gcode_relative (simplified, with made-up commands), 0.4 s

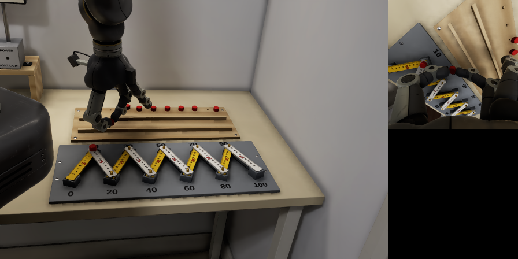R 499 93 54, 6 0 -100, 100 3 6, 11, tips 0 -20 158, 30 111 167, 0 15 160, -30 115 165. Camera -144 -406 520, 79 35 -50, 45 -89 10

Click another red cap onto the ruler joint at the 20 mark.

G91 G1 X-75.0 Y-59.0 Z-3.1 A0.1 B-0.3 C4.6 S0.0
